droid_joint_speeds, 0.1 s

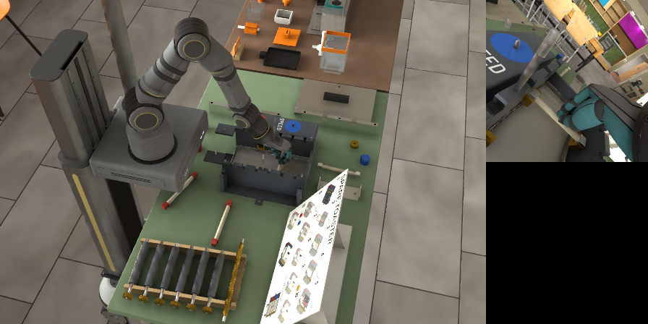R joints -28 30 -5 133 -143 21 166, 430 125 69, 1 0 -100, 100 -1 1, 0, tips 11 36 103, 19 40 105, 3 39 104. Torso joints 589. Base. Camera 660 -1025 1458, -19 61 -77, 96 26 -3

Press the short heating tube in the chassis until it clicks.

[0.29, 0.08, 0.28, -0.02, 0.08, 0.13, -0.18, 1.00, 0.000, 0.000, 0.000, 0.000, 0.000, 0.000, 0.000, 0.000, 0.000, -0.005, 0.000, 0.000, 0.00]
